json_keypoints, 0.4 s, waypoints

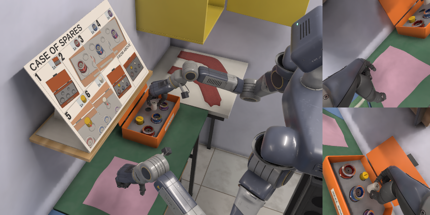R 597 -196 115, 23 -6 -97, 85 49 17, 10, tips 15 30 124, 16 66 125, 7 45 63, -10 42 56, -22 42 51. L 500 237 117, 0 0 -100, -97 26 0, 49, tips 15 -3 125, 15 -90 125, 6 -43 74, -10 -40 66, -21 -39 60. Base. Camera 152 847 1132, 27 -69 -68, -93 -38 1
{"right": {"points": [569.5, -189.0, 231.6, 584.3, -203.8, 112.5, 610.2, -188.9, 117.7], "thumb": [15.4, 30.3, 124.0], "index": [15.9, 66.5, 125.0], "middle": [6.6, 44.8, 62.9], "ring": [-9.7, 42.4, 55.9], "little": [-22.1, 42.0, 50.9]}, "left": {"points": [500.5, 237.1, 236.7, 466.6, 245.7, 116.8, 533.3, 227.9, 116.6], "thumb": [14.7, -2.7, 124.6], "index": [14.6, -90.3, 125.4], "middle": [6.2, -43.3, 74.1], "ring": [-9.9, -40.3, 65.9], "little": [-21.2, -38.7, 59.8]}, "base": [0.0, 0.0, 0.000]}

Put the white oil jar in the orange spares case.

{"right": {"points": [618.9, -230.9, 223.8, 638.8, -243.4, 105.7, 655.8, -233.5, 109.3], "thumb": [17.3, 50.1, 117.5], "index": [18.3, 47.3, 119.1], "middle": [6.6, 44.3, 63.2], "ring": [-9.9, 41.9, 56.4], "little": [-21.7, 41.5, 51.2]}, "left": {"points": [500.5, 237.4, 236.6, 466.5, 245.9, 116.8, 533.2, 228.1, 116.5], "thumb": [14.6, -2.8, 124.6], "index": [14.6, -90.5, 125.4], "middle": [6.2, -43.4, 73.8], "ring": [-10.0, -41.1, 65.2], "little": [-20.9, -38.6, 59.8]}, "base": [0.0, -0.2, 0.000]}
